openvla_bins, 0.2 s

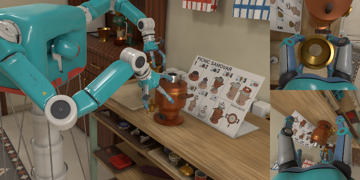R 90 11 1157, 45 53 72, -61 -41 68, 126, tips 0 -73 123, 72 0 123, 0 72 123, -72 0 123. L 100 -125 1558, 20 98 6, -9 8 -99, 73, tips 0 47 123, 43 0 123, 0 -40 123, -42 0 123. Base. Camera 675, 4 -93 -36

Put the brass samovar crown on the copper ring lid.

128 128 128 128 128 128 255 128 128 128 128 128 128 128 128 128 128 128 128 158 120 109 129 112 122 117 128 128 128 128 128 129 128 128 128 127 128 129 128 128 128
